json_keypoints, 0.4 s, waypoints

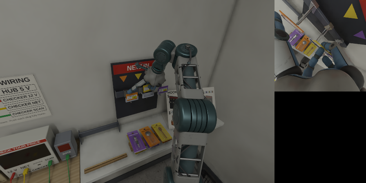R 637 100 404, 49 14 -86, 41 -91 8, 128, tips 0 -126 136, 16 0 162, 0 21 125, 5 0 145. Base. Camera 30 164 728, 87 1 -50, 1 -100 0
{"arm": {"points": [578.4, 83.0, 507.3, 606.7, 167.7, 398.1, 666.7, 32.7, 409.5], "thumb": [0.0, -126.3, 135.7], "index": [16.1, 0.0, 161.9], "middle": [0.0, 20.9, 124.5], "ring": [4.9, 0.0, 145.0]}, "base": [0.0, 0.0, 0.000]}

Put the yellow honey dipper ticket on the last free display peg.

{"arm": {"points": [579.5, 85.0, 494.8, 606.6, 168.8, 384.8, 666.6, 34.5, 396.3], "thumb": [0.0, -125.7, 135.2], "index": [8.4, 0.0, 158.8], "middle": [0.0, 20.8, 124.6], "ring": [11.4, 0.0, 140.0]}, "base": [0.2, 0.0, 0.000]}
